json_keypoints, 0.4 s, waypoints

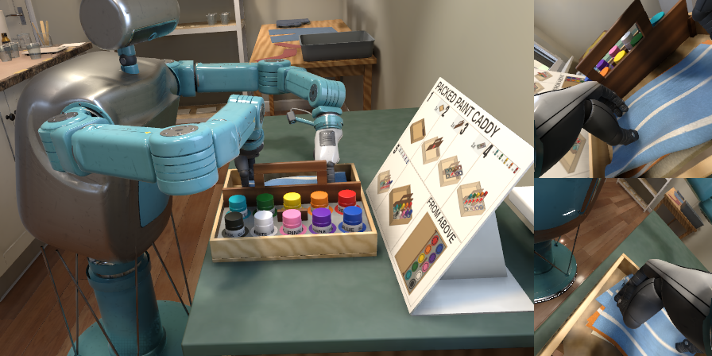R 400 -29 29, 0 -18 -98, -14 97 -18, 0, tips 21 44 81, 17 47 124, 6 43 75. L 582 -31 30, 0 -1 -100, -14 99 -1, 40, tips 15 -19 125, 21 -74 125, 4 -74 125. Base. Camera 654 -983 518, -19 89 -42, 98 18 -7
{"right": {"points": [400.4, -7.8, 146.6, 401.5, -39.2, 30.4, 398.6, -19.7, 26.8], "thumb": [21.1, 43.9, 80.5], "index": [17.3, 47.2, 124.3], "middle": [6.2, 43.4, 74.7]}, "left": {"points": [581.6, -30.1, 150.2, 577.8, -1.7, 29.9, 585.9, -61.1, 30.6], "thumb": [15.1, -19.4, 125.0], "index": [21.5, -74.2, 125.4], "middle": [4.2, -74.5, 125.5]}, "base": [0.0, 0.0, 0.000]}

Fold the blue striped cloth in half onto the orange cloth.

{"right": {"points": [400.4, -6.8, 149.8, 401.5, -38.2, 33.5, 398.6, -18.7, 30.0], "thumb": [21.3, 44.3, 79.8], "index": [16.2, 51.7, 125.5], "middle": [6.1, 43.0, 74.8]}, "left": {"points": [580.5, -29.2, 160.0, 576.9, -5.6, 39.6, 584.5, -57.2, 40.5], "thumb": [15.2, -26.6, 123.9], "index": [21.3, -71.2, 125.4], "middle": [4.3, -72.5, 125.5]}, "base": [0.0, 0.1, 0.000]}
